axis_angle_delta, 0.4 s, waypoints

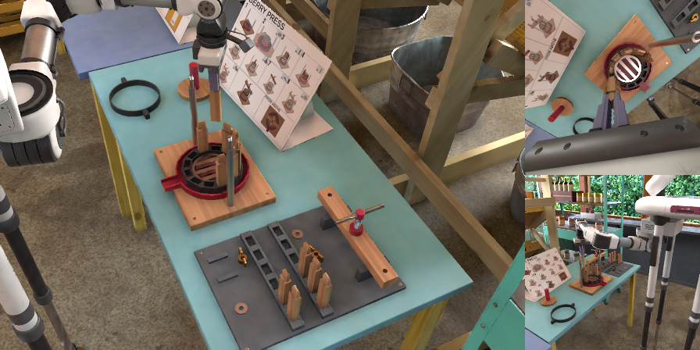R 670 148 258, 1 0 -100, -53 -85 0, 6. Base. Camera 276 -909 1135, 31 61 -73, 91 -42 3

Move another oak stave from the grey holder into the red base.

position: -0.1 0.7 -8.8; rotation: 0.26 0.01 0.96 0.4; gripper: 0.0
base: -0.1 0.0 0.0
